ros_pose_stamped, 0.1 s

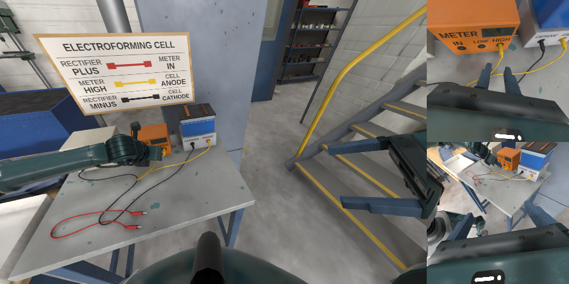R 275 -241 281, 37 77 -52, 92 -40 7, 110. L 528 218 88, 66 -3 -75, -7 -100 -2, 28. Base. Camera 115 -2 488, 77 -2 -63, -3 -100 0
right_pose: {position: {x: 0.2752, y: -0.2409, z: 0.2811}, orientation: {x: -0.721, y: -0.492, z: -0.423, w: 0.244}}
right_gripper: {position: 0.1100}
left_pose: {position: {x: 0.5283, y: 0.2183, z: 0.0877}, orientation: {x: 0.935, y: -0.035, z: 0.354, w: 0.001}}
left_gripper: {position: 0.0277}
base: {forward: 0.0000, left: 0.0000, turn_left: 0.000}

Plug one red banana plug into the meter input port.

right_pose: {position: {x: 0.2751, y: -0.2410, z: 0.2809}, orientation: {x: -0.721, y: -0.492, z: -0.423, w: 0.243}}
left_pose: {position: {x: 0.5089, y: 0.2251, z: 0.0909}, orientation: {x: 0.934, y: -0.108, z: 0.340, w: 0.029}}
base: {forward: -0.0001, left: 0.0000, turn_left: 0.000}
